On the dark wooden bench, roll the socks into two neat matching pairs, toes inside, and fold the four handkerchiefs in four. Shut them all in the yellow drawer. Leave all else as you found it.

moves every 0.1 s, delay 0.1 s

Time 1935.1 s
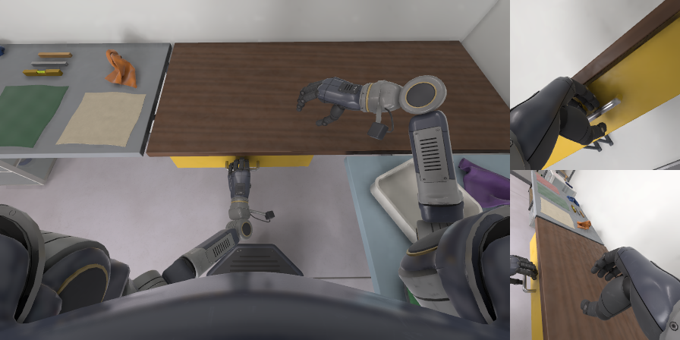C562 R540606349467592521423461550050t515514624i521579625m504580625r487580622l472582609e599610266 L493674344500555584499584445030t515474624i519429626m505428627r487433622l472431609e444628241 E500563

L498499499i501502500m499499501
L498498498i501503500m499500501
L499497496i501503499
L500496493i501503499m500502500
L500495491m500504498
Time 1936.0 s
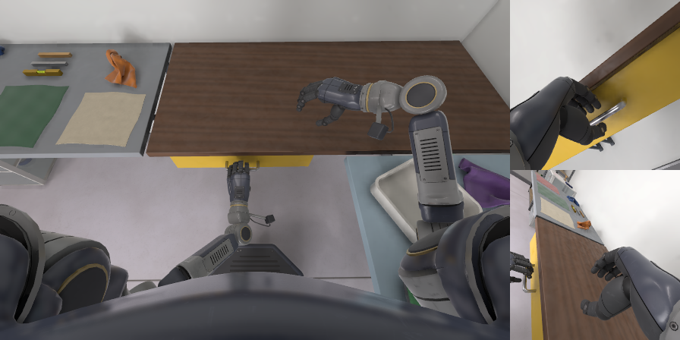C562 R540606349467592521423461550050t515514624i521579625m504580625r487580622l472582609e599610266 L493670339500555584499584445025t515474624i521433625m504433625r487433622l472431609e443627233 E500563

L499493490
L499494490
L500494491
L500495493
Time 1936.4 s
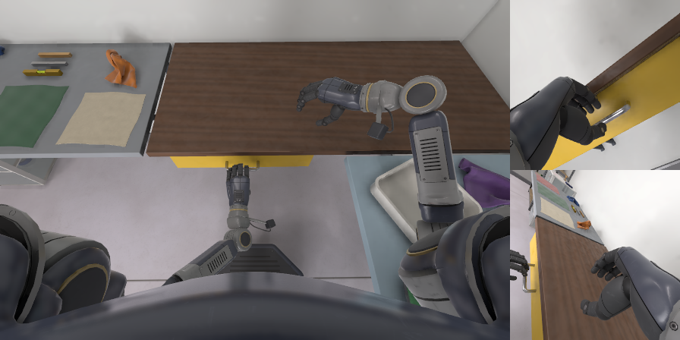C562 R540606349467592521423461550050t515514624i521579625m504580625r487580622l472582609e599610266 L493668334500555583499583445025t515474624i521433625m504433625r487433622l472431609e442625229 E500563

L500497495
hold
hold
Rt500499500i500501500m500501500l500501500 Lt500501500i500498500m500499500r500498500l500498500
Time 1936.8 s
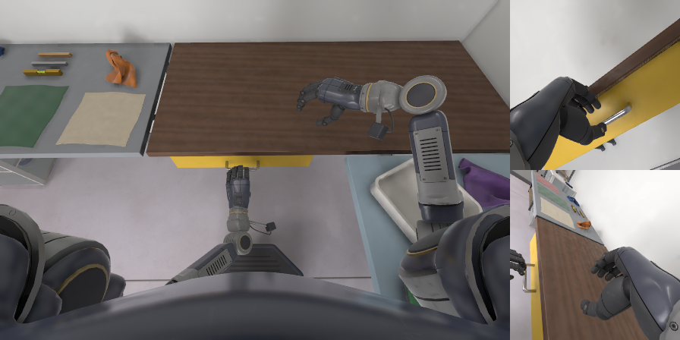C562 R540606349467592521423461550050t515514624i521579625m504580625r487580622l472582609e599610266 L493667333500555584499584445025t515474624i521433625m504433625r487433622l472431609e442625228 E500563

R499499497t500491500i500509500m500509500r500509500l501506500 L499499497t500509500i500490500m500490500r500490500l500490500
R499498495t500482500i500518500m500517500r500517500l500516496 L498498494t500518500i500482500m500484500r500484500l500482500
R499498494t500477499i500523499m500523500r500522500l500519493 L497498492t500524500i500477500m500480500r500478500l499478498
R499498494t500482499i500517499m500518500l499514494 L497498491t500526500i500475500m500475500r500478501l500478494
R500498494r500509499l500508496 L496498490t500522499i500479499m500476500r500477500l501485494
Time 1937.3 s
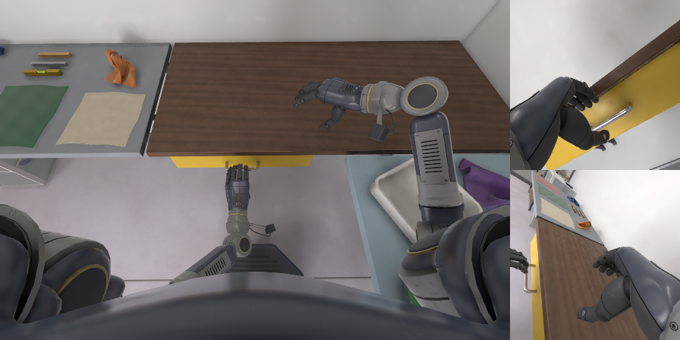C562 R540606347467592522423461550093t515493624i521602625m504601626r487601622l472600605e599611265 L492666330500555584499584445067t515495625i521411626m504414626r487412622l471408608e442624225 E500563

R500497493 L496497488l501491495
R499496491 L496496487r500493499
R499496490 L495497485
R499497490 L494496484l499497498
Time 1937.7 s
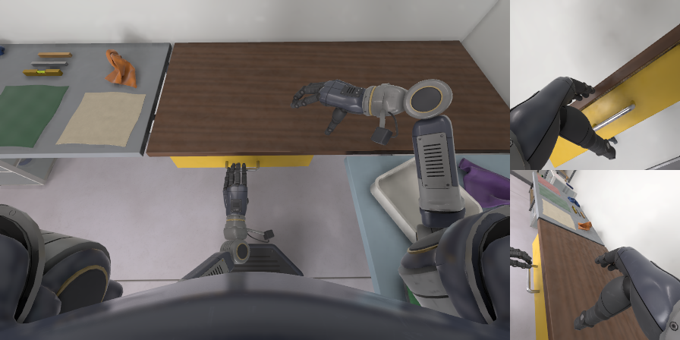C562 R540605344467592522423461550096t515488623i521604625m504606626r487606622l472605602e599612263 L491665325500555584499584445096t515512623i521396625m504394626r487393622l473399604e440622220 E500563

R499497490 L494496483
R499496489 L494496483
R499496489 L494496483
R500496490 L495496483
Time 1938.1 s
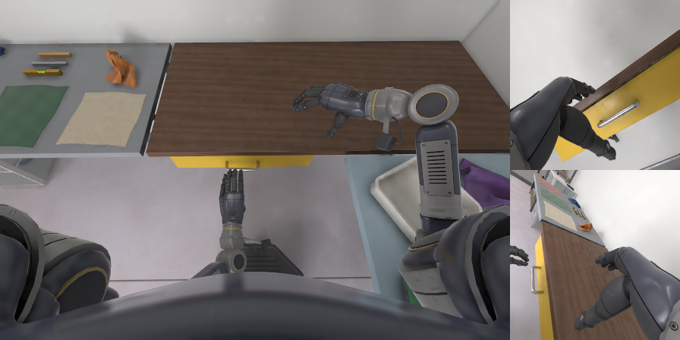C562 R540603340467592522423461550096t515488623i521604625m504606626r487606621l472605602e598613260 L488663318500555584499584445096t515512623i521396625m504393626r487393622l473399604e438619214 E500563

R500497490 L495497484
R499497491 L495497486
R499497492 L496497488
R500497493 L497498490
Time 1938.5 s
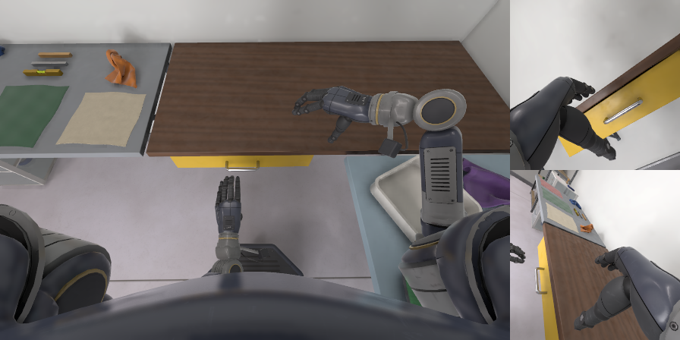C562 R540602336467592522423461550096t515488623i521604625m504606626r487606621l472605602e598614259 L486662312500555584499584445096t515512623i521396625m504393626r487393622l473399604e436616210 E500563

R499498494 L497498491
R499498495 L497498492
R500498496 L497498493
hold
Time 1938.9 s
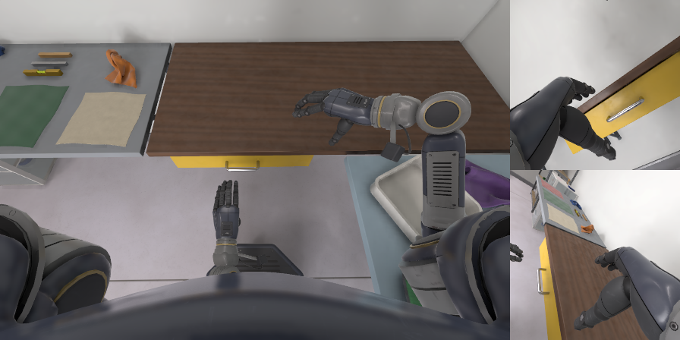C562 R540601334467592521423461550096t515488623i521604625m504606626r487606621l472605602e597614258 L485661308500555584499584445096t515512623i521396625m504393626r487393622l473399604e435614208 E500563

R499499498
hold
hold
hold
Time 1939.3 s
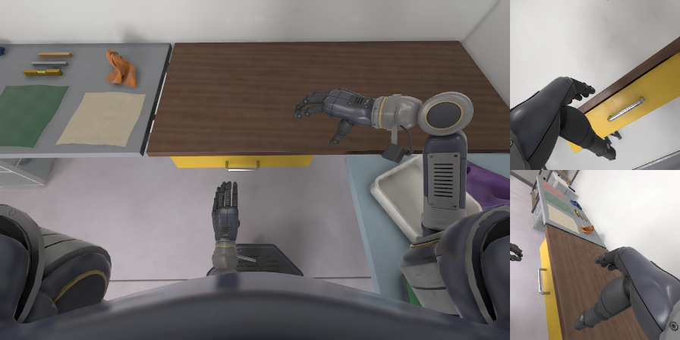C562 R540601334467592521423461550096t515488623i521604625m504606626r487606621l472605602e597614258 L485661308500555584499584445096t515512623i521396625m504393626r487393622l473399604e435614208 E500563

hold
hold
hold
hold
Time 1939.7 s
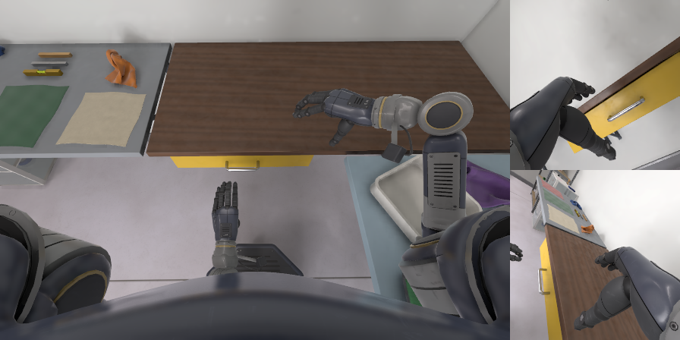C562 R540601334467592521423461550096t515488623i521604625m504606626r487606621l472605602e597614258 L485661308500555584499584445096t515512623i521396625m504393626r487393622l473399604e435614208 E500563

hold
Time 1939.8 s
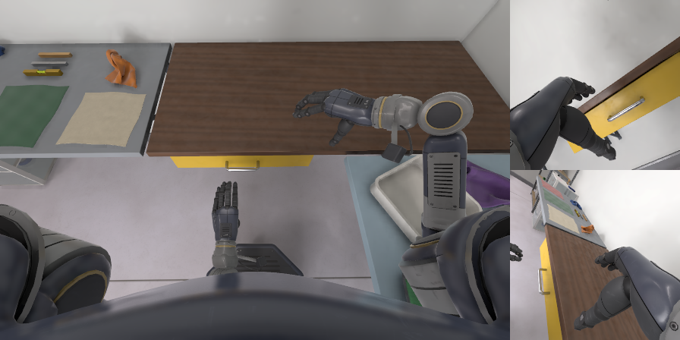C562 R540601334467592521423461550096t515488623i521604625m504606626r487606621l472605602e597614258 L485661308500555584499584445096t515512623i521396625m504393626r487393622l473399604e435614208 E500563

hold
hold
hold
hold
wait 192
done
